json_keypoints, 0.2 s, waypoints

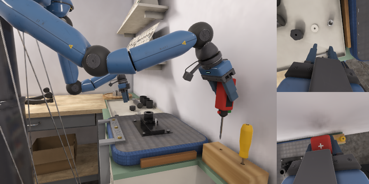R 806 -219 270, 53 13 -84, 25 -97 1, 46. L 437 358 118, 20 -4 -98, -20 -98 0, 39. Base. Camera 491 -733 368, 3 98 -17, 100 -3 1
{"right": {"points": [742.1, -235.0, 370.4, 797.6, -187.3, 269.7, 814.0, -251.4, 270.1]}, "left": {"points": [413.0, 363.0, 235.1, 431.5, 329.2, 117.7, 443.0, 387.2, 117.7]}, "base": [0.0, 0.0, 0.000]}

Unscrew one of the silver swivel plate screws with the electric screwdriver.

{"right": {"points": [713.8, -200.4, 372.7, 768.6, -155.3, 271.9, 784.5, -209.2, 272.1]}, "left": {"points": [412.5, 363.1, 234.9, 431.0, 329.2, 117.5, 442.6, 387.2, 117.5]}, "base": [-0.1, 0.1, 0.000]}
